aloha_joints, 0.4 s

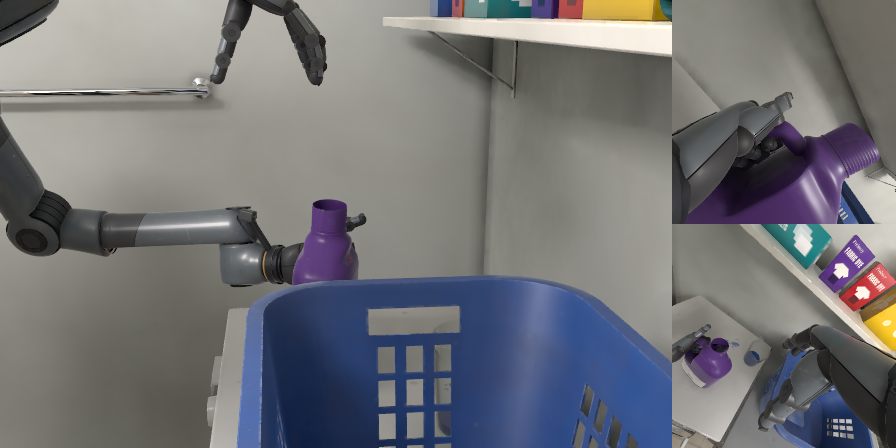R joints 98 53 -58 93 -105 93 -121, 553 -16 1358, 0 0 -100, 100 0 0, 96, tips 17 -13 122, 29 106 124, 6 107 125, -18 107 121. L joints 11 23 -9 86 125 -19 -5, 671 144 1062, 40 -91 13, -91 -41 -2, 0, tips 68 -95 79, 24 -35 67, 6 -34 58, -13 -34 55. Torso joints 800. Camera 559 -998 1428, 8 96 -26, 100 -8 -1
[0.190, 0.410, -0.149, 1.507, 2.187, -0.336, -0.093, 0.00, 0.068, -0.095, 0.079, 0.024, -0.035, 0.067, 0.006, -0.034, 0.058, -0.013, -0.034, 0.055, 1.708, 0.920, -1.010, 1.616, -1.835, 1.623, -2.111, 1.00, 0.017, -0.013, 0.122, 0.029, 0.106, 0.124, 0.006, 0.107, 0.125, -0.018, 0.107, 0.121, 0.800]

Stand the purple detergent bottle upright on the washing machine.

[0.183, 0.451, -0.173, 1.481, 2.365, -0.369, -0.161, 0.00, 0.067, -0.095, 0.079, 0.024, -0.036, 0.062, 0.006, -0.038, 0.056, -0.013, -0.037, 0.050, 1.707, 0.925, -1.008, 1.625, -1.834, 1.624, -2.107, 1.00, 0.017, -0.013, 0.122, 0.029, 0.106, 0.124, 0.006, 0.107, 0.125, -0.018, 0.107, 0.121, 0.800]
